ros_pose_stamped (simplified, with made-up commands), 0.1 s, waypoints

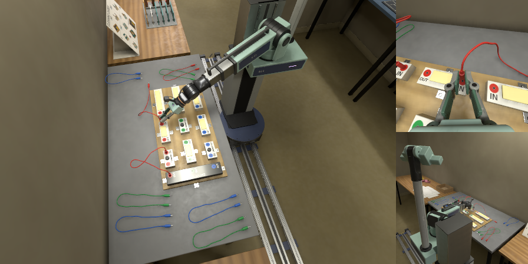R 306 -704 85, 21 -79 -57, -97 -25 0, 12. Base. Camera 1033 -663 1096, -50 12 -86, 22 98 0
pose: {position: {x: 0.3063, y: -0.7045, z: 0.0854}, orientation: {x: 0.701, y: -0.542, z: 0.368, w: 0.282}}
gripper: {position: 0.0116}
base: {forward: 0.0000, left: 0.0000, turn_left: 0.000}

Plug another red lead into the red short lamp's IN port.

pose: {position: {x: 0.3063, y: -0.7045, z: 0.0774}, orientation: {x: 0.701, y: -0.542, z: 0.368, w: 0.282}}
gripper: {position: 0.0001}
